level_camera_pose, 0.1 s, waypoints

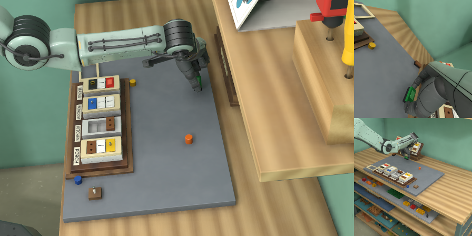R 5 1006 1242, 26 97 0, -1 0 100, 21, tips 20 29 149, 20 86 150, 8 51 83, -13 49 74. Camera 1071, -3 68 73, 100 5 0
R501752561526597500499500600021t500500500i500500500m500500500r500500500

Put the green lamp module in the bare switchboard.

R494742556526597500499500600007t501512498i501489498m500500495r500501496
